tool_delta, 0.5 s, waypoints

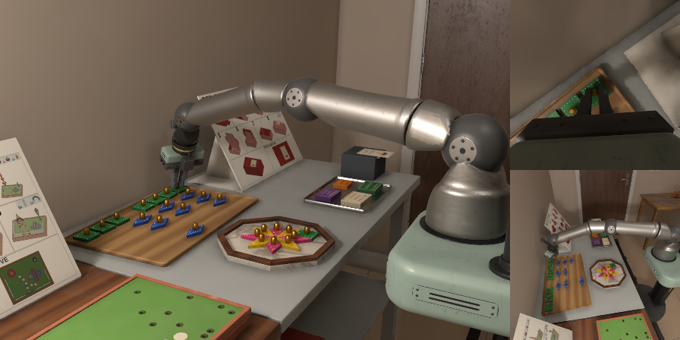R -213 495 1547, -20 92 34, 86 0 52, 12. Camera 526, 0 28 96, 100 -1 0

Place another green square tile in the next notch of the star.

R500504467502499495488
